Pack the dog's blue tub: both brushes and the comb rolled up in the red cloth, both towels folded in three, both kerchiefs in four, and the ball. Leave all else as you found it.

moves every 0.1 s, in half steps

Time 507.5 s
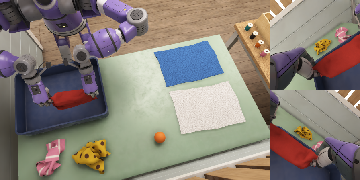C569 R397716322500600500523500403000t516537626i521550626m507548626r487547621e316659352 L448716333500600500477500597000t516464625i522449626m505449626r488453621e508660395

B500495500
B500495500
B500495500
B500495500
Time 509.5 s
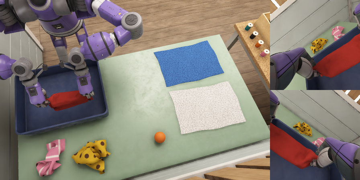C569 R390725324500600500523500403000t516537626i521550626m507548626r487547621e309664350 L441724335500600500477500597000t516463625i522449626m505449626r488453621e502665394

R494548516 L495550518
R495550513e500522500 L496550515e498522497
R496548508e502518499 L497546509
R499540503 L498540504
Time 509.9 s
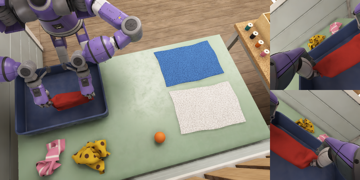C569 R389735326500600500523500403000t516537626i521550626m507548626r487547621e309669350 L440735337500600500477500597000t516463625i522449626m505449626r488453621e502670393

R500536500 L500536500
R501532497 L501532497
R499528496 L502528496
R501526494 L501526494
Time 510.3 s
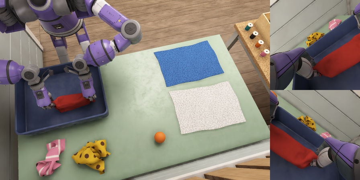C569 R389742326500600500523500403000t516537626i521550626m507548626r487547621e310673350 L440742337500600500477500597000t516463625i522449626m505449626r488453621e501674393

R503524491 L503524491
R504522488 L504522488
R503518483 L504520485
R502516482 L503516483e493502493
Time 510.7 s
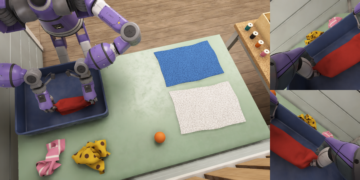C569 R390746323500600500523500403000t516537626i521550626m507548626r487547621e311676349 L441747334500600500477500597000t516463625i522449626m505449626r488453621e500677392

R504516481 L505516482
R504516481 L505514479
R505516479 L507516481
R504514478 L505514479
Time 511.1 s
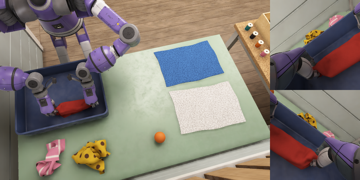C569 R391750318500600500523500403000t516537626i521550626m507548626r487547621e313677349 L442750330500600500477500597000t516464625i522449626m505449626r488453621e499678391

R505514479e511500495 L505514479
R505514479 L505514479
R504512481 L505514482
R502512484 L503512486
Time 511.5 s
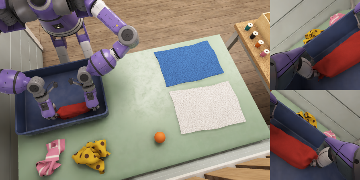C569 R392753314500600500523500403000t516537626i521550626m507548626r487547621e315678348 L443753325500600500477500597000t516464625i522449626m505449626r488453621e497680389

R502512489 L502510489
R503510491 L503508491
L501506494
hold
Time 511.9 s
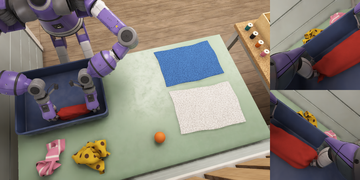C569 R392754312500600500523500403000t516537626i521550626m507548626r487547621e316679347 L443754324500600500477500597000t516463625i522449626m505449626r488453621e497681389

hold
hold
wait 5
Ri497480490 Lt503466484
Rt502528488i498487495m497495496r499505501 Lt502474489i498514494m499504497r499495501
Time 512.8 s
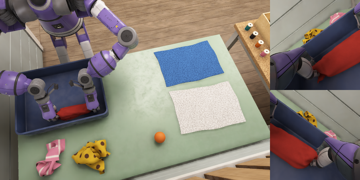C569 R392754312500600500523500403000t516537626i522550626m507548626r487547621e316679347 L443754324500600500477500597000t516464625i522449626m505449626r488453621e497681389

Rt500505496i500509501m497509499r499516502 Lt500496497i499495500m499489500r499484502
Rt499484499i500521501m498526501r499525501 Lt499515500i499480501m499476501r499475501
Rt499478499i500524500m499527501r500522500 L500500500t499521500i500476500m500481500r500482500
Rt499478500i500522497m500518499r501513499 Lt499521500i499480498m500485499r501491499
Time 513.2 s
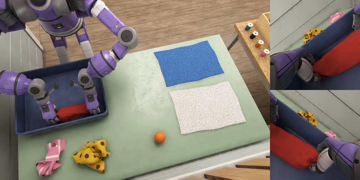C569 R392754312500600500523500403036t515522624i521572626m504574627r486573622e316679348 L443754324500600500477500597035t515478625i522428626m504428626r487429622e497681389

Rt500491500i499515497r501506499 Lt500509499i499491498m500494499r501493499
Ri500504499m500501499 Lt500502500i499498500m500497500
Ri500498501
Ri500495501 Li500501500
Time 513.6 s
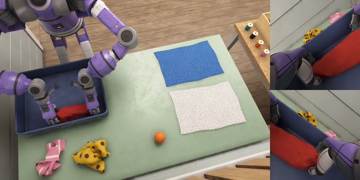C569 R392754312500600500523500403045t515517624i521579625m504577625r487576622e316679347 L443754324500600500477500597044t515483624i521424626m504423625r488424622e497681389

hold
hold
L501498502
R498498501
hold
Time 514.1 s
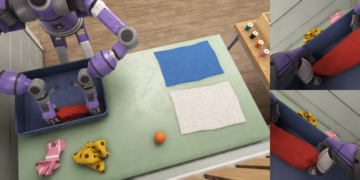C569 R392754312500600500523500403044t515517624i521576625m504577625r487576622e316679348 L443754324500600500477500597044t515483625i521424625m504423625r488424622e497681389

hold
hold
hold
R498498501 L501498502
hold
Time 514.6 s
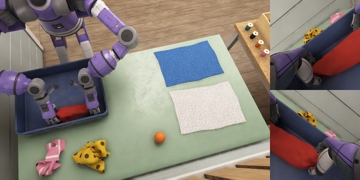C569 R392754313500600500523500403044t515517624i521576625m504577625r487576622e316679348 L443754324500600500477500597044t515483625i521424625m504423625r488424622e497680389

hold
hold
R500498500 L500498500
hold
hold
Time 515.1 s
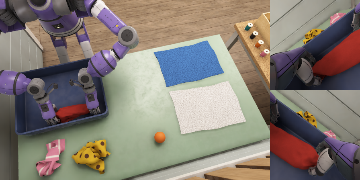C569 R392754313500600500523500403044t515517624i521576625m504577625r487576622e316679348 L443754324500600500477500597044t515483625i521424625m504423625r488424622e497680389

hold
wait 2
R497488499 L504488502
R494476499 L505476504e507480503
R494470502 L504470502
